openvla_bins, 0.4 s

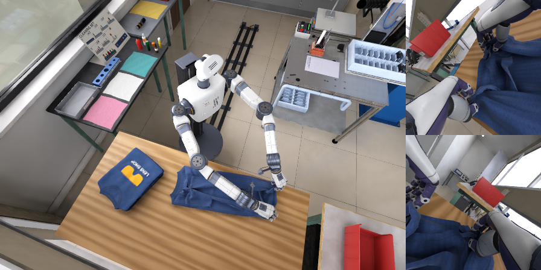R 398 456 1204, 44 57 69, 82 7 -58, 2, tips 16 42 122, 21 59 125, 4 59 125, -13 55 122, -27 57 110. L 451 323 1297, 3 50 86, -50 -74 45, 0, tips 16 -43 121, 22 -59 125, 4 -58 124, -13 -55 122, -28 -58 109. Base. Camera 1333, -1 -48 -88

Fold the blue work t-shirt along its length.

114 120 114 128 127 132 0 128 128 128 128 128 128 128 128 128 128 128 128 128 128 128 107 109 102 116 135 127 0 128 128 128 128 128 128 128 128 128 128 128 128 128 128 128 128 128 128
